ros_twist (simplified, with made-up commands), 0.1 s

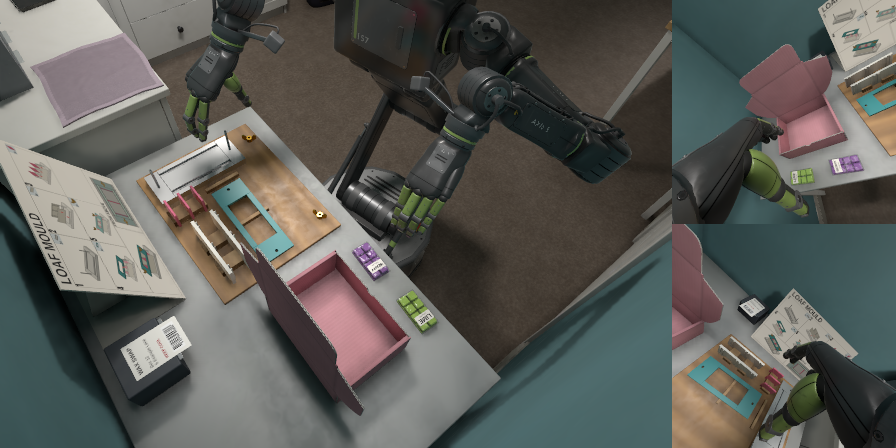R 509 -85 317, -4 1 -100, 100 -9 -4, 96, tips 15 -12 123, 24 105 124, 6 106 125, -10 40 66, -22 39 60. L 416 312 289, 0 0 -100, -100 0 0, 96, tips 15 12 123, 21 -106 124, 4 -106 125, -13 -107 122, -28 -104 102. Base. Camera 874 468 942, -43 -31 -85, -63 78 3

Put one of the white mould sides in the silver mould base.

right_twist: {linear: {x: 0.131, y: 0.059, z: -0.009}, angular: {x: -0.06, y: -0.05, z: -0.38}}
right_gripper: {position: 0.096}
right_thumb: {thumb_x: 0.000, thumb_y: 0.000, thumb_z: 0.000}
right_index: {index_x: 0.000, index_y: 0.000, index_z: 0.000}
right_middle: {middle_x: 0.000, middle_y: 0.000, middle_z: 0.000}
right_ring: {ring_x: 0.000, ring_y: 0.000, ring_z: 0.000}
right_little: {little_x: 0.000, little_y: 0.000, little_z: 0.000}
left_twist: {linear: {x: 0.000, y: 0.000, z: 0.000}, angular: {x: 0.00, y: 0.00, z: 0.00}}
left_gripper: {position: 0.096}
left_thumb: {thumb_x: 0.000, thumb_y: 0.000, thumb_z: 0.000}
left_index: {index_x: 0.000, index_y: 0.000, index_z: 0.000}
left_middle: {middle_x: 0.000, middle_y: 0.000, middle_z: 0.000}
left_ring: {ring_x: 0.000, ring_y: 0.000, ring_z: 0.000}
left_little: {little_x: 0.000, little_y: 0.000, little_z: 0.000}
cmd_vel: {linear: {x: 0.000, y: 0.000}, angular: {z: 0.00}}
